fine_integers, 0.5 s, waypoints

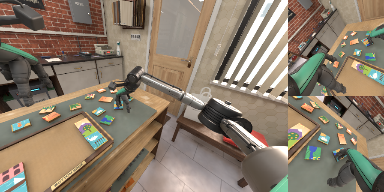R 602 -102 66, -13 -5 -99, 90 40 -14, 73, tips 15 3 124, 24 91 125, 6 91 125, -10 40 66, -21 39 59. L 513 155 250, -1 0 -100, -100 -1 1, 91, tips 15 7 124, 24 -97 127, 7 -102 125, -10 -40 66, -21 -39 60. Base. Camera 176 -34 405, 78 -34 -52, -36 -93 7
60157,-10210,6590,-16620,-25637,1738,7260,1511,315,12443,2377,9058,12533,626,9092,12517,-972,4003,6620,-2137,3941,5949,51288,15520,25012,22292,-22097,-79,9131,1522,721,12433,2357,-9665,12700,655,-10155,12530,-967,-4043,6590,-2148,-3885,5965,0,0,0

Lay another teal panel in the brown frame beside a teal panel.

65373,1601,5858,-14113,-27840,170,7286,1520,315,12439,2374,9080,12531,622,9115,12518,-975,4006,6635,-2065,3947,5871,51297,15534,25007,22286,-22095,-78,9204,1455,653,12432,2328,-10176,12550,575,-10130,12535,-971,-4010,6613,-2133,-3883,5970,0,-1,-5
